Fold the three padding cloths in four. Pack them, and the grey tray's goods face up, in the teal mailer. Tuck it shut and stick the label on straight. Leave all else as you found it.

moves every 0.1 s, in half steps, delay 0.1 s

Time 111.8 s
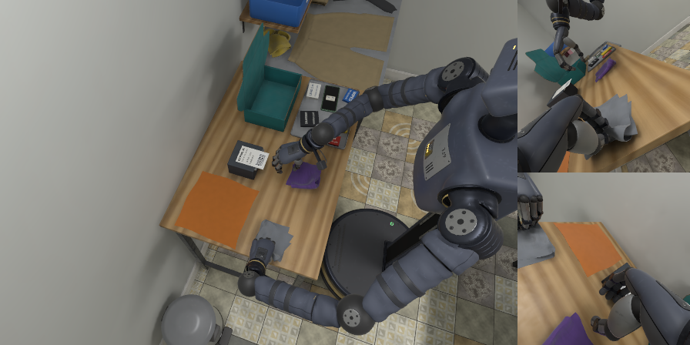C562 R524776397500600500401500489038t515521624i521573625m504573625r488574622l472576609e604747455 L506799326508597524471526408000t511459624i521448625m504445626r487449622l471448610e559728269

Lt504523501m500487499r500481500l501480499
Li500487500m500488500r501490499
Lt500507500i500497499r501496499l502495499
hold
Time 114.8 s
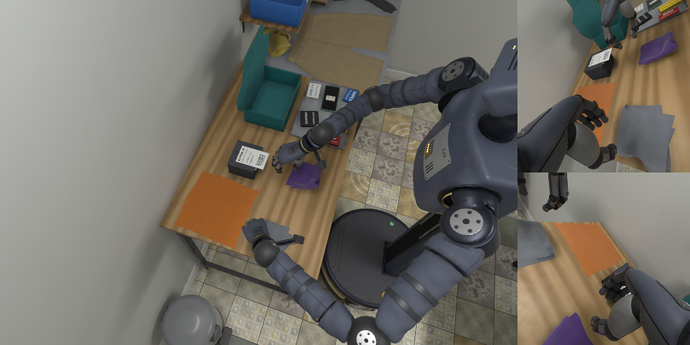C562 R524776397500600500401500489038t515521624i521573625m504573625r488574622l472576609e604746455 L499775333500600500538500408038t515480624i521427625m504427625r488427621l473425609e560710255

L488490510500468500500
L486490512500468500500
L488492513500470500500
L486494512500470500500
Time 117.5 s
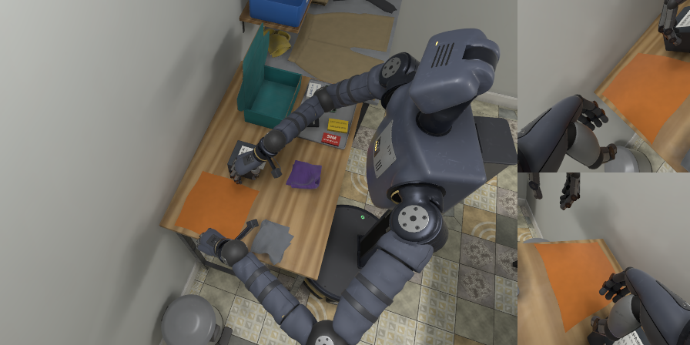C562 R483776386500600500403500476038t515521624i521574625m504573625r488574622l472576609e556746454 L461773323500600500581500441038t515480624i521427625m504427625r488427621l473425609e537711252

R507496502 L507494502
hold
hold
hold
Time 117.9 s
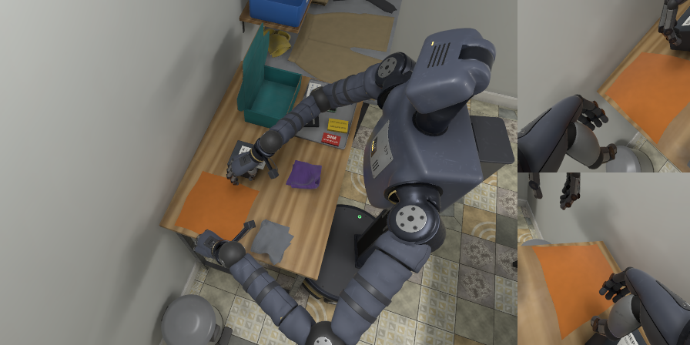C562 R484776386500600500403500476038t515521624i521574625m504573625r488574622l472576609e555746454 L462772323499600500581500441038t515480624i521427625m504427625r488427621l473425609e537711252

hold
hold
hold
hold
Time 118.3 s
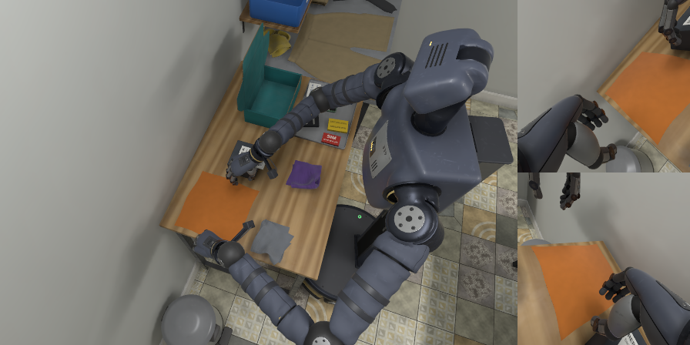C562 R483776386500600500403500476038t515521624i521574625m504573625r488574622l472576609e555746454 L462772323500600500581500441038t515480624i521427625m504427625r488427621l473425609e536711252

hold
R490500501500502500500 L492504509
R483502501500506500500 L486508520
R473504502500508500500 L479512534500502500500
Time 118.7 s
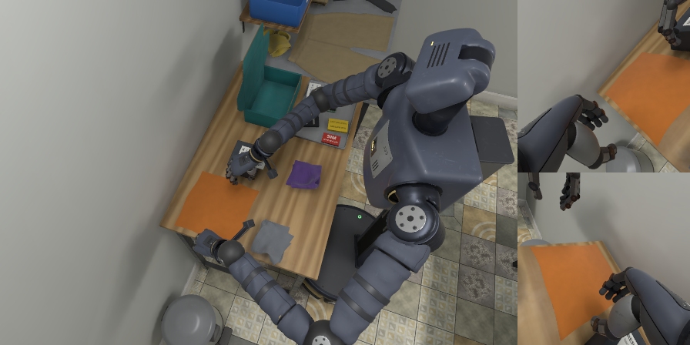C562 R481776386500600500402500478038t515521624i521574625m504573625r488574622l472576609e554746453 L460773326500600500581500441038t515480624i521427625m504427625r488427621l473425609e535712254

R467508504500510500500 L472516542
R461512507500514500500 L470522549500504500500
R458518506500516500500 L469528550500504500500
R461522507500516500500 L470534549500504500500
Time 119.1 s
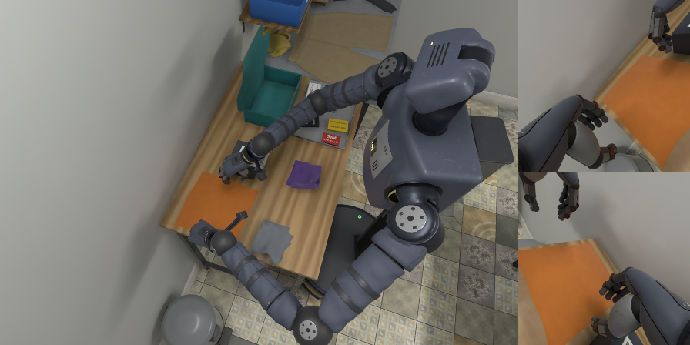C562 R473779387500600500401500487038t515521624i521574625m504573625r488574622l472576609e551746449 L454778335500600500579500439038t515480624i521427625m504427625r488427621l473425609e528716263

R467526504500516500500 L475538545
R473530505500514500500 L483540538500502500500
R480534504498514501500 L489542533
R484542506500512503500 L491546529501502502500
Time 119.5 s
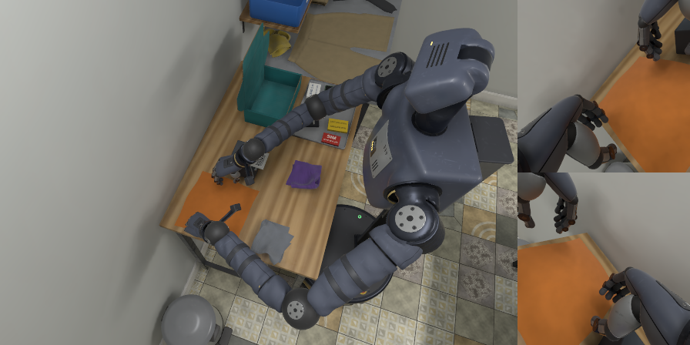C562 R467786389500600500400500499038t515521624i521574625m504573625r488574622l472576609e550747445 L450788344501600500578500437038t515480624i521427625m504427625r488427621l473425609e524721273

R487552506501508502500 L492552525
R490556506500506500500 L496552519
R494554505500506500500 L497548515
R497544503500506500500 L499538511
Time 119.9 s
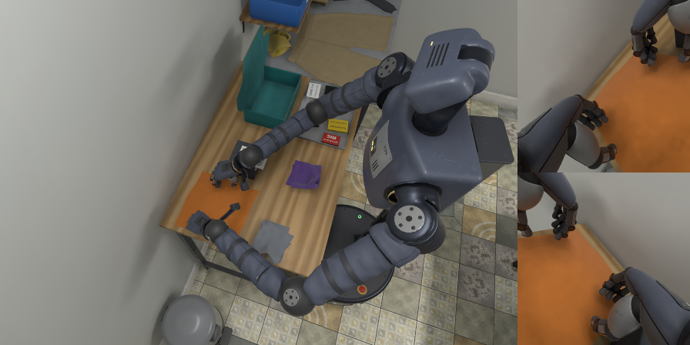C562 R465797390500600500400500503038t515521624i521574625m504573625r488574622l472576609e551749441 L449797348500600500578500437038t515480624i521427625m504427625r488427621l473425609e523726281

R500532503 L501526507
R500516503 L500512503
hold
L500500500
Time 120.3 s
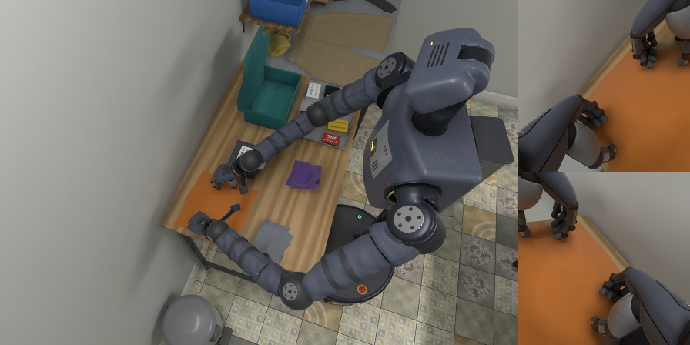C562 R465801390500600500400500505038t515521624i521574625m504573625r488574622l472576609e552750440 L449801349500600500578500437038t515480624i521427625m504427625r488427621l473425609e523728283

hold
R500500500
R500502500 L502502499
R500506500 L502506499
R500508500 L500508500
R502508499 L500506500
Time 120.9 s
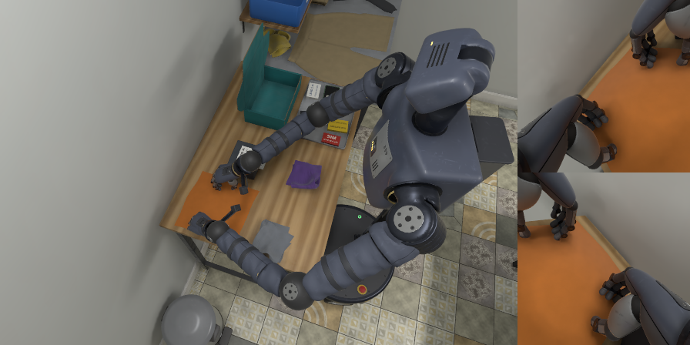C562 R464802390500600500400500505038t515521624i521573625m504573625r488574622l472576609e552750440 L449802349500600500578500437038t515480624i521427625m504427625r488427621l473425609e524728283

R503508500 L500508500t500497500r500505500l500505500
L500510500t501493499i500502500m500501500
Rr500497500l500497500 Lt501492499i500503500
Rt501504500i500498500m500499500r500495500l500495500
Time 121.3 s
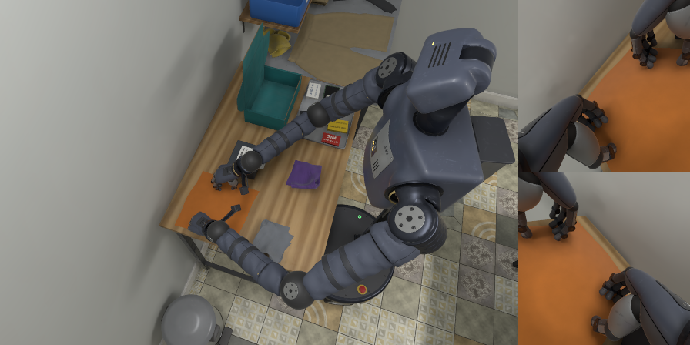C562 R465802390500600500400500505037t515521624i521573625m504573625r488572622l472574609e552750440 L448802349499600501578501437031t516474623i521429625m504428625r488432621l473429609e524728283

Rt501506500 Lt500497500m500502500r500501500l500501500
Ri500498500m500498500 Lt500500501r500501500l500502500
Rr500498500l501498500 Lt500502501r500502500
Ri500498500m500498500r500498500l501497500 Lt500501500l500502500
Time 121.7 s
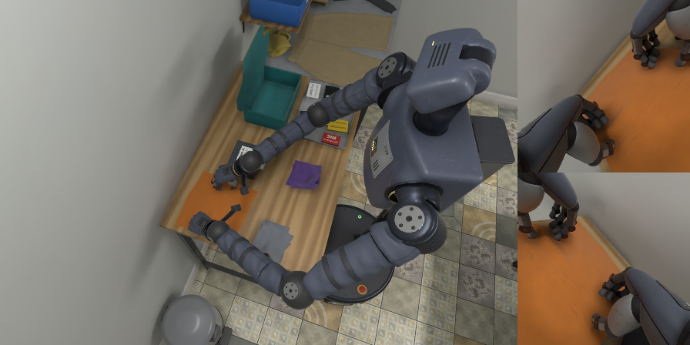C562 R465802390500600500400500505031t515525624i521571625m504571625r488568622l472570609e552750440 L449802349499600501578501437028t515472623i521430625m504429625r488433621l473431609e524728283

R498510501t501512497i500493499m500495499r500497500 Lt501492498i500506499m500504499r500502500l500502500
Rt502523493i500487497m500492498l500498500 Lt502481494i500512497m500507498
Rt503528490i499485496m500491498r500498500l500498500 Lt503474490i500516496m501508498
Rt502520492i499487497m500493499r500497500l500497500 L500510497t502480492i499513497m501507499r500502500l500502500
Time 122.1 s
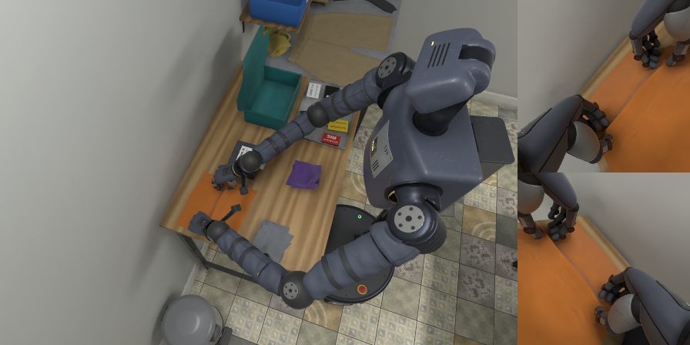C562 R464802390500600500400500505001t517546618i521560623m504564623r488566622l473568609e552750440 L449802349500600501578501437003t517456618i521439623m504436623r488435621l472433609e524728283

Ri500491498m500494499r500496500l500496500 Lt501488496i499510498m500506500r500503500l500503500
Rt501511495i500490497m500495499r500496500l500496500 Lt501489496i499510498m500505500r500504500l500504500
R501510502t501511495i499488496m500495499r500496500l500496500 L500510494t501487495i500512497m500504500r500505500l500504500
Rt501512495i499487496r500496500l500496500 Lt501486494i500514496m500504499r500505500l500505500
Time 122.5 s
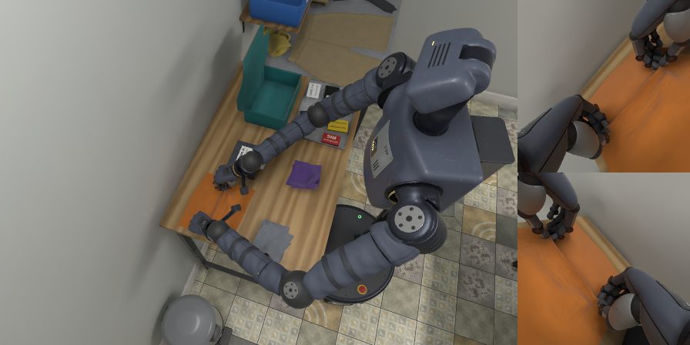C562 R464802390499600499400499505000t517548618i521560623m504558623r488560622l473562609e552750439 L448802349499600501578501437000t517453619i521440624m504443623r488440622l472438609e524728284

Rm500496499 Lt502485493m500504499r500504500
Rt502513494i500486496m501496499r500498500l500498500 Lt501485493i499515495m500504499r500503500l500503500
Rt502514494m501495499r500498500l500498500 L502510496t501484492r500502500l500502500
Ri499485495 Li498516495m500503499r500502500l500502500
R501512502t502515493m500495498r500498500l500498500 Lt501484492m500504499r500502500l500502500
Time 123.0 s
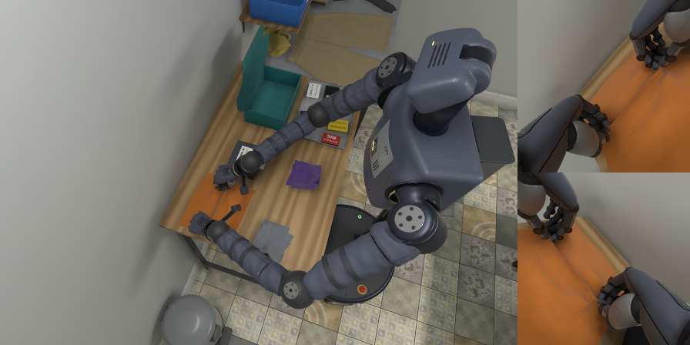C562 R464802390499600499400499505000t517548619i521560625m505557624r488556622l472558609e552750440 L449802349499600501578501437000t517453620i521440625m504446623r488445622l472442609e524728283

Rt502516492i499484494m500494498r500498500l500498500 Li499517495
Rr500498500 Lt502483491i499517494m500504499r500502500l500502500
Lt502482491i499517494
R501510502r500499500l500499500 Lt502481491m500505499l500502500
Ri498484494 L500510494i499517493m501505498r500501500
Rm500494497 Lt502481490i499518493r500501500
Rt502517492 Lt502480490r500502500l500501500
Ri499483494r500499500l500499500 Li500519493m500505498
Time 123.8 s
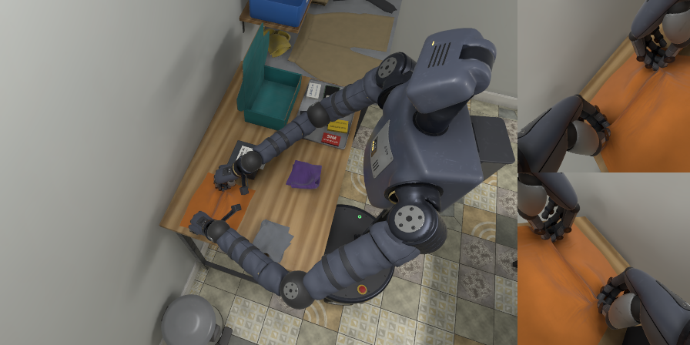C562 R464802390499600499400499505000t516548620i521560625m504556624r488554622l472556609e552750440 L449802350499600501578501437000t516453620i520441625m504446624r488448622l472446610e524728283

R501512504m500494498
Rt502517491
Rt502518491i499482493m500493497r500499500l500499500 L500510494m500506497l501501500
Rm501493497
Lt501480489i497520492r500501500
Ri499482493m501493497r500499500
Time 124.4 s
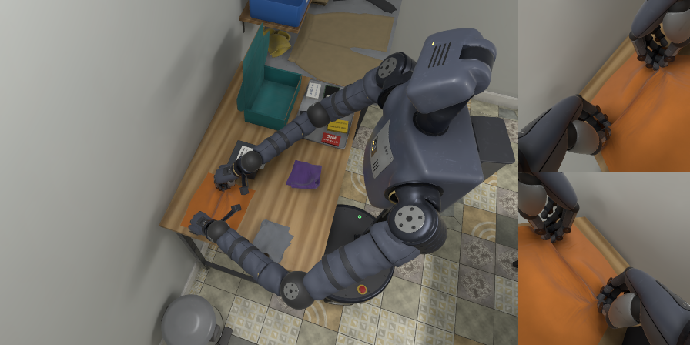C562 R464802390499600499400499505000t516548620i521560625m504555624r488553622l472555609e552750440 L449802349499600501578501437000t518452621i522441626m503448623r488449622l473447610e524728283

Lm501504498
R501512502t502519490
Rl500499500
R501506502 L498504494
R501498502 L499496493
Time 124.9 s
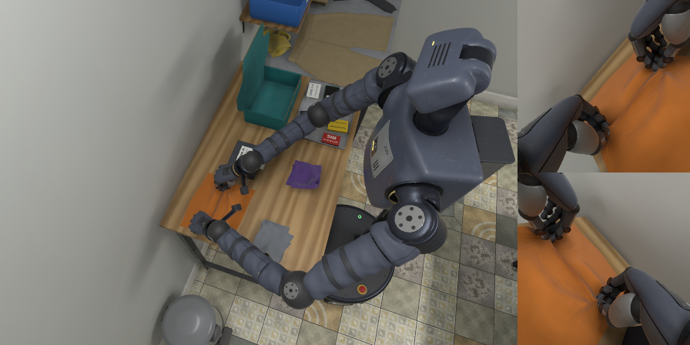C562 R464802390499600499400499505000t517548620i522560625m504555624r488552622l472554609e552750440 L449802350500600501577501437000t516452621i519441626m504449623r488450622l473447610e524728283

R501484502503502497500i498481493 L498482494496498498500
R500468500m500493497 L499466496
R500454500m500493497 L500454497
R500450503m500493497r500499500 L499450498
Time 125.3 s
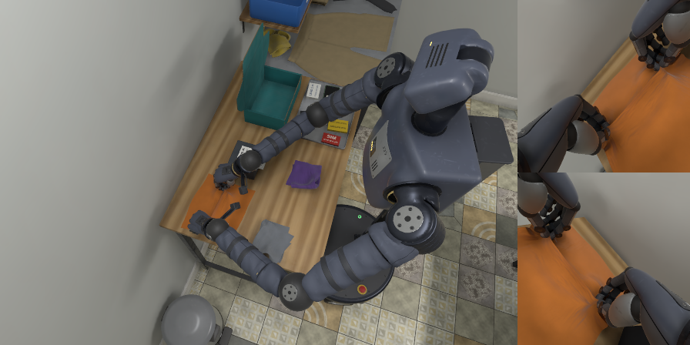C562 R464797389500600501400500505000t517548620i523559626m504554624r488552622l472553609e551749440 L449797349500600499578499437000t516452621i519441626m504449623r488450622l473447610e523726281

R497448503t502520490l501499500 L494448500
R493450504i497481492 L493450501499500498500
R491450505r500499500 L491448502
R491450505t501520489i496480492m501493497l500499500 L490448503
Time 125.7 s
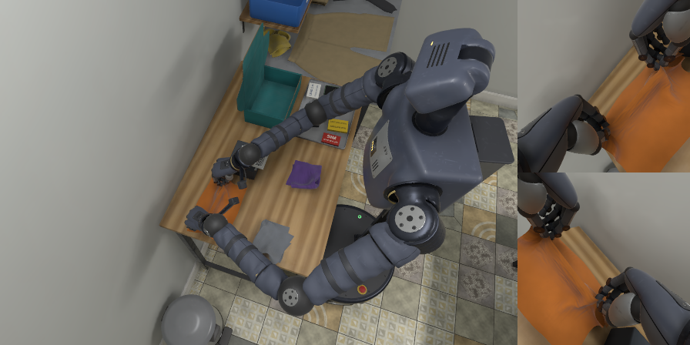C562 R463785390500600501400500506000t518549621i524559626m504552624r488551622l473553609e548747441 L447784349501600499578499438000t516452621i519441626m504449623r488450622l473447609e522722279

R488450505t501520489r500499500 L488450505
R487452506 L485452504
R485456507m500497499r500499500l500499500e478478505 L483456504
R482462507 L483462504
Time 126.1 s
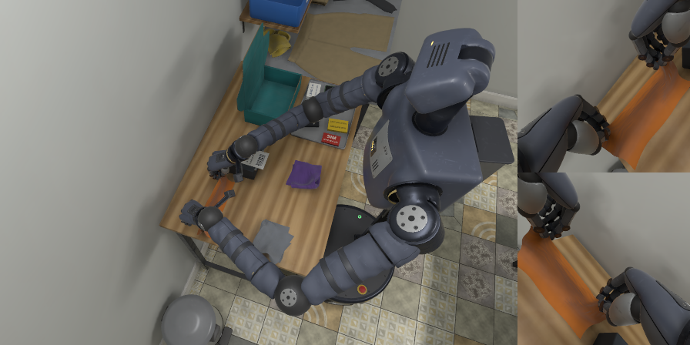C562 R460774391500600501400500506000t516550620i521560626m504549623r488550622l472552609e544743442 L445774350501600499578499438000t516452621i519441626m504449623r488450622l473447609e519717279

R485472507i499478491 L485470504
R491480505 L490480503
R494488502 L494490502
R498496501t502513493i493483493m500497499r500499500 L497496500
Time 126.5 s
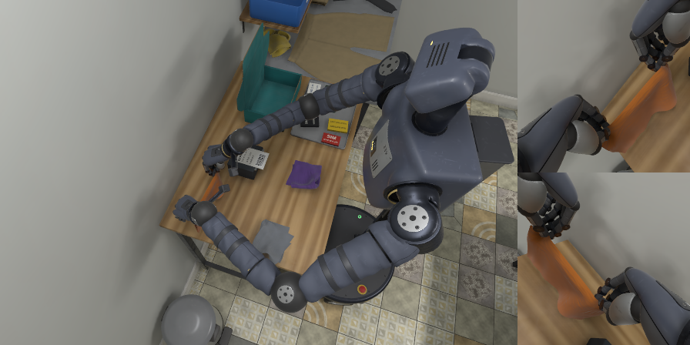C562 R458770392501600501400501506000t517559616i525549623m504548622r488549622l472551609e542741442 L442770351501600499578499438000t516452621i518441626m504449623r488450622l473447610e518715281

Rt502509495i495493497
Rl500499500
Ri497490495m501497498
Rt504509495r500502500l500502500
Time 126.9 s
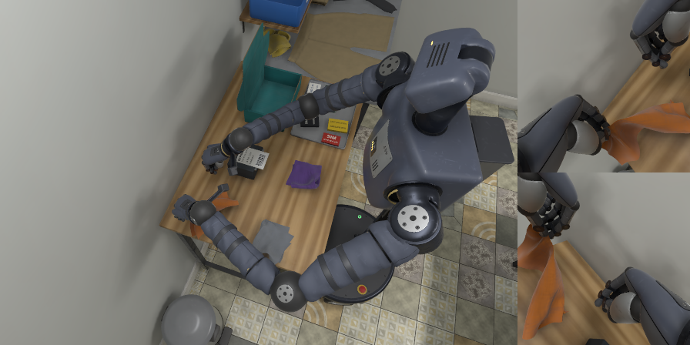C562 R458770392501600501400501506000t514559616i521549623m504548623r488548622l472551610e542741442 L442769351501600499578499438000t516452621i518441626m504449623r488450622l473447610e517715281

hold
Rr500502500
Rt501502499i498495497m500499499
Rt500494504i498500499m500501501
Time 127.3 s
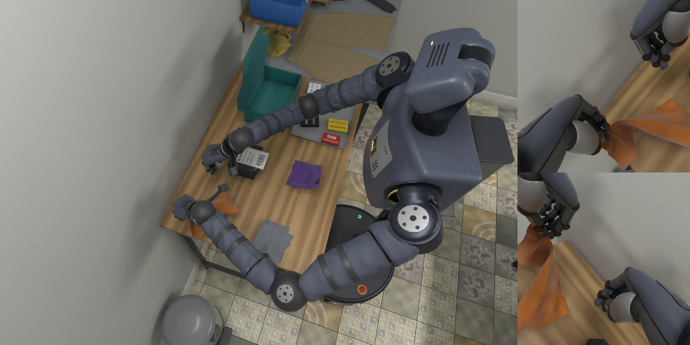C562 R458770392501600501400500506000t515560616i523548623m504548623r488550622l472553609e542741442 L442769351501600499578499438000t516452621i518441626m504449623r488450622l473447609e517715281

Rt499486507i499504500m499504501
Rt499483507i500505501m499504501
Rt499483507m500503502
Rt499483506i501503502m500503502
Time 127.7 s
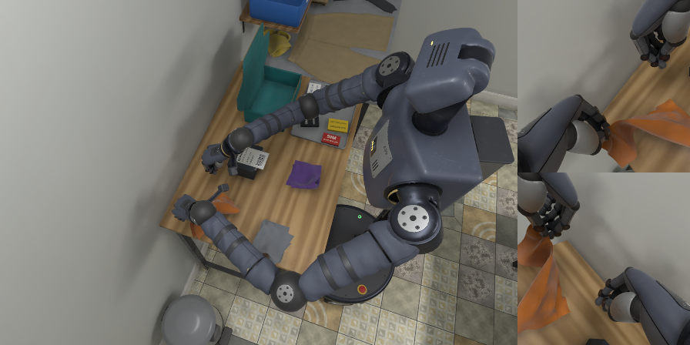C562 R458770392501600501400500506000t514558617i523550623m504549623r488551622l472553609e542741442 L442769351501600499578499438000t516452621i518441626m504449623r488450622l473447610e517715281

Rt498483506
Ri501503502
Rt497484505i501504502
Rt497484505i502504503m499504502
R505500496500502500500t496478506i503509503m498510503r499506501l499506501 L500500500500502500500
R509502492500506500500t496468507i502520504m499515503r499514501l499513501 L499500498500506500500
R515508487500510500500t496463506i502526503m498525503r500525501l500521500 L497502497500510500500
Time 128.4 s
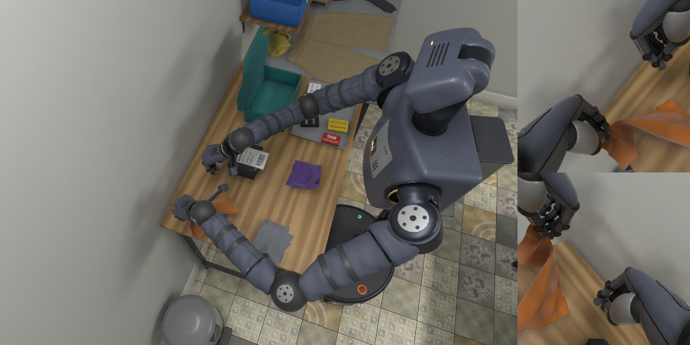C562 R459770392500600501400500507000t514550619i525555626m503553624r487554622l472556610e542741441 L442769351501600499577499437000t516452621i518441626m504449623r488450622l473447609e517715281

R518510484500514500500t499475502i500517501m500514500r501519500l501514499 L497504497501514502500
R523512481500516500500t501488500i499509499m501512499r501510499l501508499 L496506498501516502500
R526514478500518500500t502496500i498502498m500506499r500503499l501506499 L496506498500518500500
R523516478498520501500i498500499m501504500r500501499 L497506500500520500500
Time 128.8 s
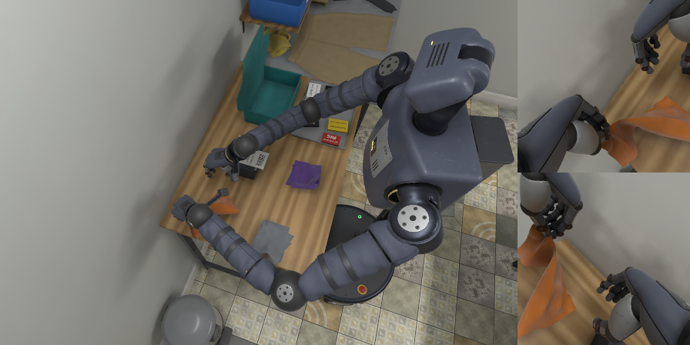C562 R463772388500600501402500519043t512518623i525576627m503574625r488575622l472574609e544744437 L441771351500600499569499428000t516452621i518441626m504449623r488450622l473447610e517716282

R522516476498520501500t502500501i498500499 L496506498501518502500
R519518476500520500500i498500500l500501500 L496508498503518500500
R515518474500520500500 L496508498503518500500
R513520476500520500500t501501500 L496508498500514500500
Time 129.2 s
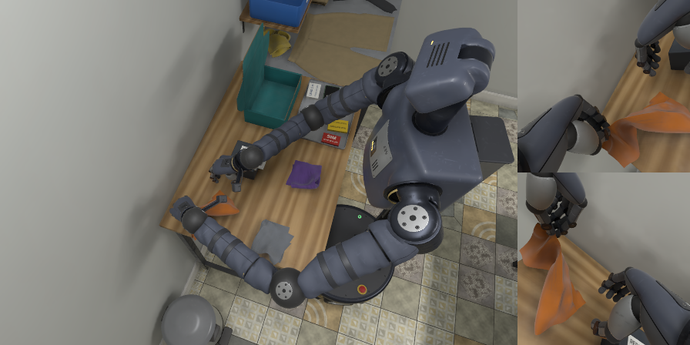C562 R467776382500600500406500534044t514517624i522576626m503576625r488576621l473578609e546747431 L440772350500600500558500419000t516452621i518441626m504448623r488450622l473447610e517716284

R513520476500520500500i499499499 L497508500500512500500
R513522476500520500500 L496508501500514500500
R513524476500518500500m501499500 L497510500500514500500
R512524474502518499500t501500501e494496474 L496510498500512500500
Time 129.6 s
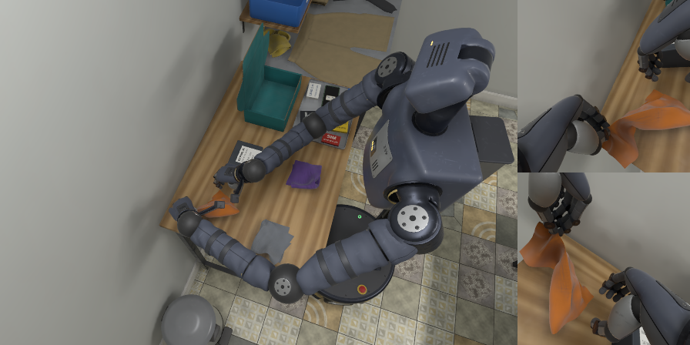C562 R470780378500600500411500546043t514518624i521575625m503576625r488576621l473578609e547748423 L439774350500600500551500414000t516452621i518441626m504448623r488450622l473447610e516717287

R509524474500520500500e485488479 L497512500500512500500
R506526474500520500500e483484477 L496512501500512500500
R506528474500520500500e485484476 L494510500500512500500
R505524475500518500500e483484477 L496510501500512500500
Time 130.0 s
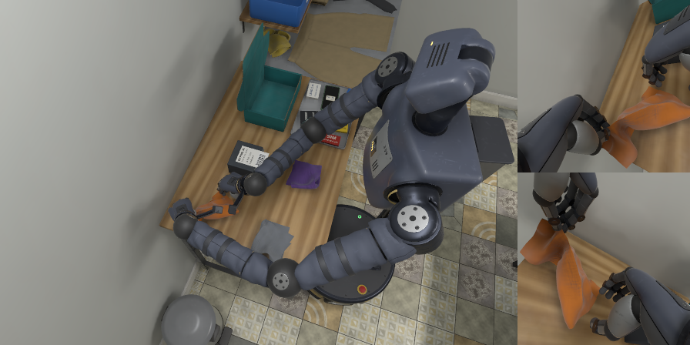C562 R472787371500600500420500560042t515518625i521575625m504575625r488576621l473578609e544745418 L438777350500600500542500409000t516452621i518441626m504448623r488450622l473447610e515717291

R503522479500514500500e485484479 L497508500498510501500
R501516486500510500500e487486485 L498506501500508500500
R501512489500508500500e491490489 L498504501500506500500
Re495494494
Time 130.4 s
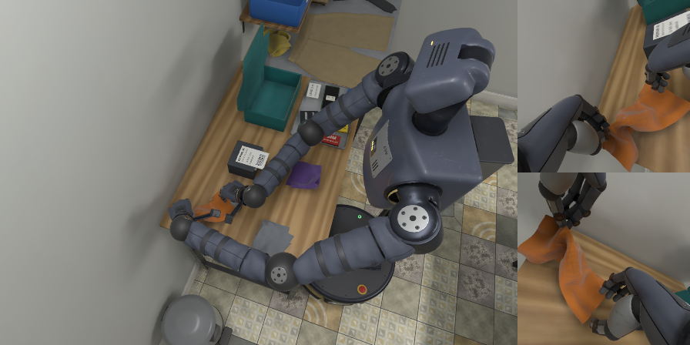C562 R472790368500600500425500566042t515518625i521575625m504575625r488576621l473578609e541742415 L438778350500600500536500407000t516452621i518441626m504448623r488450622l473447610e514718294

R502502499
hold
hold
L500500500
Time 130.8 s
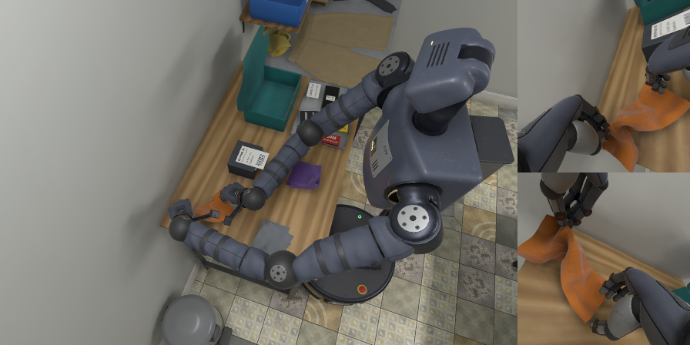C562 R472791367500600500426500567042t515518625i521575625m504575625r488576621l473578609e541742414 L438778350500600500536500407000t516452621i518441626m504448623r488450622l473447609e514717294

hold
R497502497500502500500
R492504488500504500500e491488484
R489508481500508500500e485480473
R488516476500512500500e483474465
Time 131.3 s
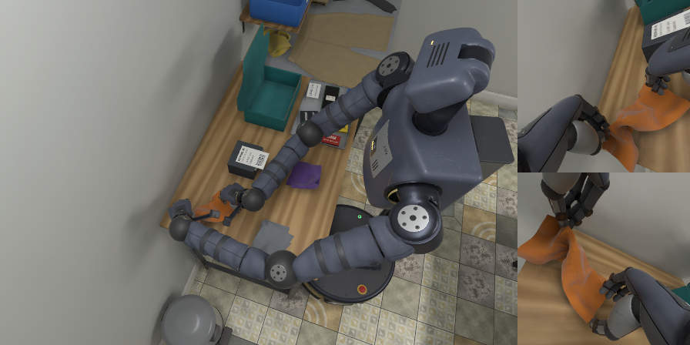C562 R471792366500600500427500568042t515518625i521575625m504575625r488576621l473578609e540740411 L438778350500600500536500407000t516452621i518441626m504448623r488450622l473447609e514717294

R489526478500512500500e485474463
R492530488500508500500e488478473
R499530496500504500500e493486485
R502526499e495492491
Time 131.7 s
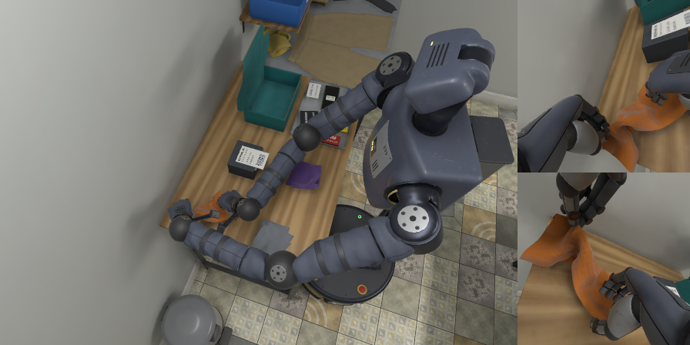C562 R469797362500600500432500574042t515518625i521575625m504575625r488576621l473578609e537735405 L438778350500600500536500407000t516452621i518441626m504448623r488450622l473447610e514717294

R500520500500502500500e498496494
Re499498496
hold
hold
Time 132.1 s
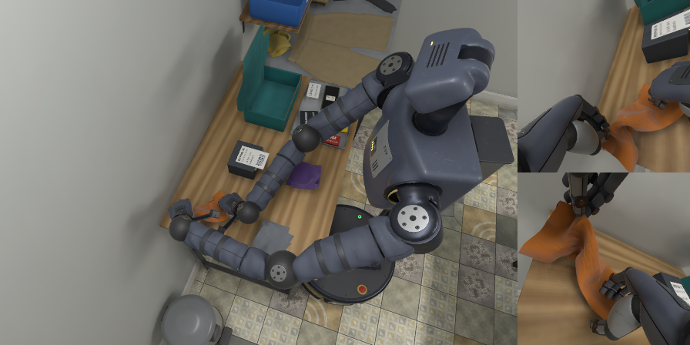C562 R469801362500600500433500574042t515518625i521575625m504575625r488576621l473578609e537735404 L438778350500600500536500407000t516452621i518441626m504448623r488450622l473447609e514717294

hold
R501500502
R501504502
R500506500
R500506500
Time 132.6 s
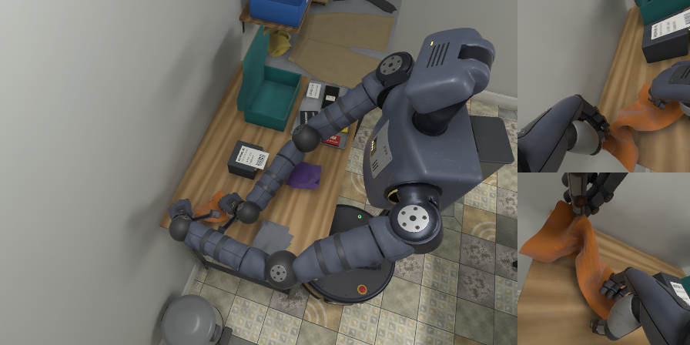C562 R469801362500600500433500574042t515518625i521575625m504575625r488576621l473578609e537735404 L438778350500600500536500407000t516452621i518441626m504448623r488450622l473447609e514717294

R500506500
hold
R500506500m500501500
R500506500
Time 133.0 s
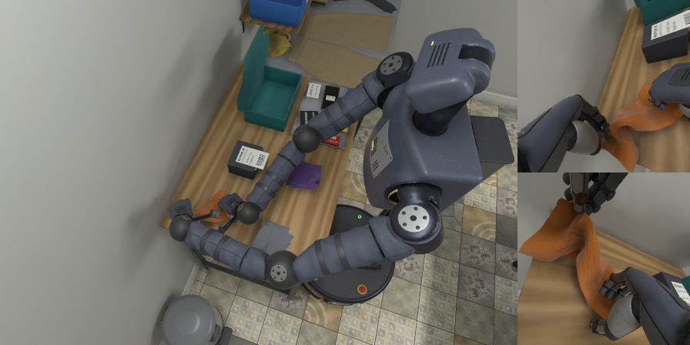C562 R469802362500600500433500574042t515518624i521575625m504575625r488576621l473578609e537735403 L438778350500600500536500407000t516452621i518441626m504448623r488450622l473447610e514717294

Rt500500499
hold
Rm499501501
Rt500504500i500496500m500496501r500495500l500495500
hold
Ri500496500m500496500r500495500l500495500
Rt500503500i500496500m500495500r500495500l500495500
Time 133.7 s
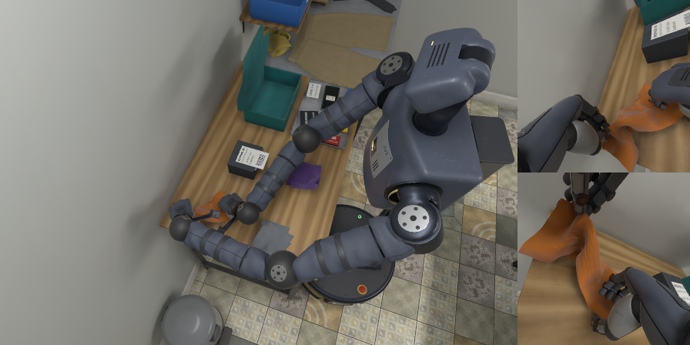C562 R469802362500600501433499574034t515522624i521571625m504571625r488570621l473572609e537735403 L438778350500600500536500407000t516452621i518441626m504448623r488450622l473447609e514718294

Rt500503500i500496500r500495500l500495500
Rt500503500i500496500m500496500r500495500l500495500
Rt500503500i500496500m500496500r500495500l500495500
Rt500504500i500496500m500496500r500495500l500495500
